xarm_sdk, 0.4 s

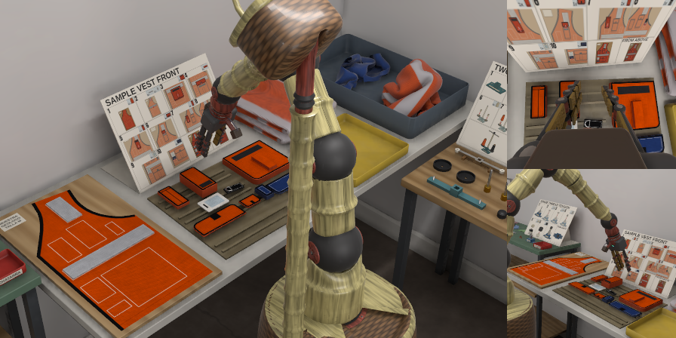R 678 -162 134, 43 -11 -90, -2 -99 11, 44. Base. Camera -856 1086 1450, 60 -55 -58, -68 -74 1
arm.set_servo_cartesian([678.2, -161.9, 133.6, 172.9, -25.5, 1.9])
arm.set_gripper_position(283)
base.move(0.0, 0.0, 0.0)

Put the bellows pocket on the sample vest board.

arm.set_servo_cartesian([636.7, -268.9, 121.1, 176.4, -24.0, 0.6])
base.move(0.2, 0.1, 0.0)
